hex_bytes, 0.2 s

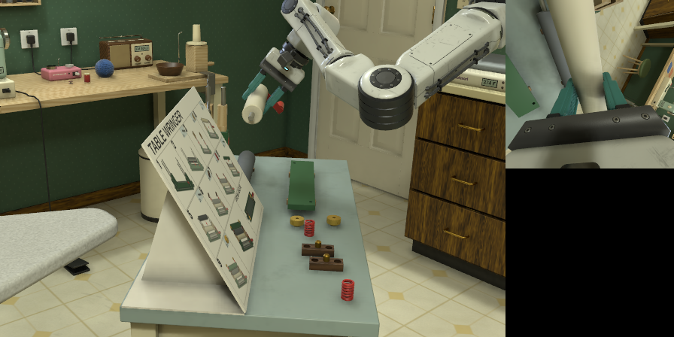R 15 320 1427, -60 80 5, -79 -61 6, 43. Base. Camera 517, 1 32 95, 100 -2 0

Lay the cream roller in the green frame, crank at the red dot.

7C599176C61780E808B4F800800800
